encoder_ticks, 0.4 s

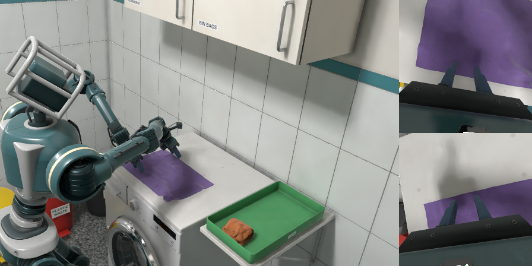R joints 91 -13 -117 41 -98 57 -115, 654 65 898, 52 -2 -85, -4 -100 0, 40. L joints 107 20 -123 116 -115 63 -76, 448 66 892, 43 1 -90, 1 -100 -1, 40. Torso joints 381. Base. Camera -374 -1211 1854, 60 66 -46, 76 -65 6
3086,1901,719,2516,937,2698,743,40,3270,2278,644,3363,744,2761,1186,40,381,0,0,2048

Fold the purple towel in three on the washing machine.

3034,1879,711,2455,936,2675,717,40,3235,2265,613,3338,714,2732,1198,40,380,0,0,2048
